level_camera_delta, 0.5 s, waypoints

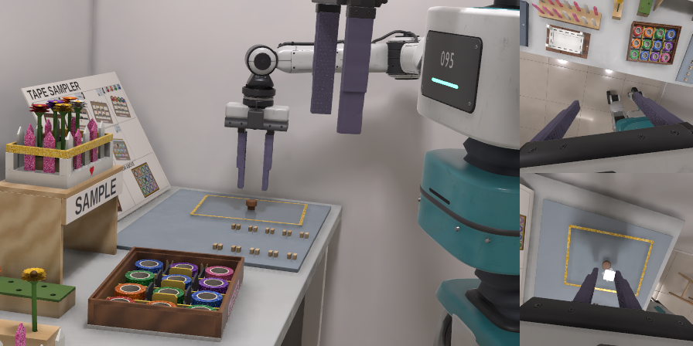R 11 385 1659, 0 100 -1, 100 0 -9, 39. L 91 121 897, 0 100 0, -14 0 99, 128. Camera 458, 1 21 98, 100 -6 0

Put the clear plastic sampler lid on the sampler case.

R501501512501504500500 L500500500500500500500
